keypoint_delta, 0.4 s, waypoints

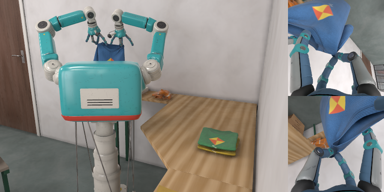R -156 119 1688, 6 88 46, 3 -46 89, 0, tips 0 -9 122, 76 0 121, 0 3 119, -75 0 122. L -327 103 1682, 8 88 46, -35 46 -82, 0, tips 0 8 121, 75 0 122, 0 -4 119, -83 0 119. Base. Camera 564, 0 28 96, 100 0 0

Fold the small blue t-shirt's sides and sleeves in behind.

R500499497500500500500499500t500523482i499500500m500473476r499500500 L500499497500499500500499500t500478483i500500500m500527476r498500499 B519503473
